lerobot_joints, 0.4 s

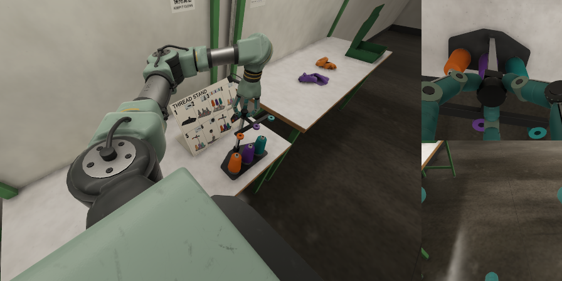R joints 53 108 -47 133 -145 40 -7, 460 -471 492, 94 -3 -34, -20 -86 -47, 142, tips 0 -82 147, 71 41 147, -71 41 147. L joints 85 56 -78 94 129 -121 -64, 508 359 288, 0 1 -100, 80 60 0, 25, tips 0 21 145, 18 -10 145, -17 -10 146. Torso joints 439. Base. Head 50 50. Camera 74 59 711, 41 49 -77, 77 -64 0
{"right_j1.pos": 52.7, "right_j2.pos": 108.5, "right_j3.pos": -46.9, "right_j4.pos": 132.9, "right_j5.pos": -144.6, "right_j6.pos": 40.2, "right_j7.pos": -7.0, "right_grip.pos": 100, "right_thumb_x.pos": 0.0, "right_thumb_y.pos": -81.9, "right_thumb_z.pos": 146.7, "right_index_x.pos": 70.7, "right_index_y.pos": 40.8, "right_index_z.pos": 146.7, "right_middle_x.pos": -70.7, "right_middle_y.pos": 40.8, "right_middle_z.pos": 146.7, "left_j1.pos": 84.9, "left_j2.pos": 56.0, "left_j3.pos": -78.3, "left_j4.pos": 94.3, "left_j5.pos": 128.8, "left_j6.pos": -120.8, "left_j7.pos": -63.8, "left_grip.pos": 17, "left_thumb_x.pos": 0.0, "left_thumb_y.pos": 20.8, "left_thumb_z.pos": 145.4, "left_index_x.pos": 17.5, "left_index_y.pos": -10.5, "left_index_z.pos": 145.4, "left_middle_x.pos": -17.2, "left_middle_y.pos": -10.1, "left_middle_z.pos": 145.8, "t1.pos": 439.4, "forward.pos": 0.0, "left.pos": 0.0, "turn_left.pos": 0.0, "pan.pos": 50.0, "tilt.pos": 50.0}

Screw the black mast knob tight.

{"right_j1.pos": 52.7, "right_j2.pos": 108.4, "right_j3.pos": -46.9, "right_j4.pos": 132.9, "right_j5.pos": -144.6, "right_j6.pos": 40.2, "right_j7.pos": -7.0, "right_grip.pos": 100, "right_thumb_x.pos": 0.0, "right_thumb_y.pos": -81.8, "right_thumb_z.pos": 146.7, "right_index_x.pos": 70.7, "right_index_y.pos": 40.8, "right_index_z.pos": 146.8, "right_middle_x.pos": -70.7, "right_middle_y.pos": 40.8, "right_middle_z.pos": 146.8, "left_j1.pos": 84.4, "left_j2.pos": 56.0, "left_j3.pos": -77.7, "left_j4.pos": 94.2, "left_j5.pos": 128.6, "left_j6.pos": -121.0, "left_j7.pos": -66.2, "left_grip.pos": 7, "left_thumb_x.pos": 0.0, "left_thumb_y.pos": 3.1, "left_thumb_z.pos": 136.6, "left_index_x.pos": -3.4, "left_index_y.pos": 3.3, "left_index_z.pos": 132.6, "left_middle_x.pos": 4.6, "left_middle_y.pos": 2.0, "left_middle_z.pos": 132.0, "t1.pos": 439.4, "forward.pos": -0.2, "left.pos": 0.0, "turn_left.pos": 0.0, "pan.pos": 50.0, "tilt.pos": 50.0}
